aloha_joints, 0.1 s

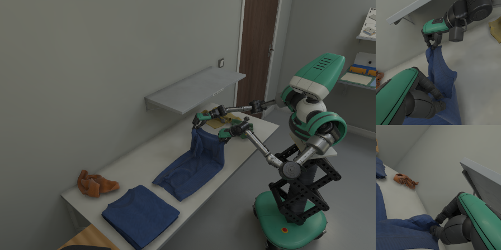R joints 57 32 -44 85 18 -41 32, 722 -154 199, 58 5 -81, 79 22 57, 0, tips 17 39 125, 16 54 126, 6 45 63, -10 43 56, -22 42 51. L joints 57 27 -40 100 58 -75 16, 542 15 202, -3 -23 -97, -80 59 -12, 0, tips 14 -39 125, 16 -54 126, 6 -45 63, -10 -43 56, -22 -42 51. Torso joints 259. Base. Camera 817 1358 1170, -3 -85 -53, -100 5 -2
[0.989, 0.479, -0.697, 1.754, 1.004, -1.304, 0.271, 0.00, 0.014, -0.039, 0.125, 0.016, -0.054, 0.126, 0.006, -0.045, 0.063, -0.010, -0.043, 0.056, -0.022, -0.042, 0.051, 0.988, 0.560, -0.776, 1.480, 0.310, -0.710, 0.554, 0.00, 0.017, 0.039, 0.125, 0.016, 0.054, 0.126, 0.006, 0.045, 0.063, -0.010, 0.043, 0.056, -0.022, 0.042, 0.051, 0.259, 0.000, 0.000, 0.000]

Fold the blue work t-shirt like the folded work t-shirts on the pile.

[0.989, 0.480, -0.695, 1.748, 1.008, -1.301, 0.264, 0.00, 0.018, -0.069, 0.112, 0.022, -0.024, 0.112, 0.006, -0.045, 0.063, -0.010, -0.044, 0.056, -0.021, -0.041, 0.051, 0.992, 0.552, -0.779, 1.469, 0.307, -0.709, 0.552, 0.00, 0.019, 0.067, 0.112, 0.022, 0.025, 0.113, 0.006, 0.045, 0.063, -0.010, 0.043, 0.056, -0.021, 0.041, 0.051, 0.259, 0.019, 0.020, 0.001]
